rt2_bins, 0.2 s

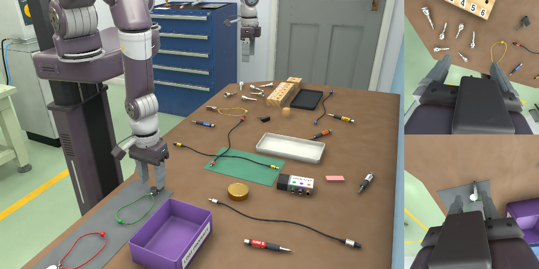R 316 -327 42, 0 0 -100, 98 -20 0, 46. L 427 379 199, 0 0 -100, 0 -100 0, 94. Base. Camera 706 -974 577, -31 82 -48, 94 32 -5

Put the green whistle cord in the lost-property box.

0 131 127 114 128 128 128 129 128 128 128 128 128 128 0 128 128 128
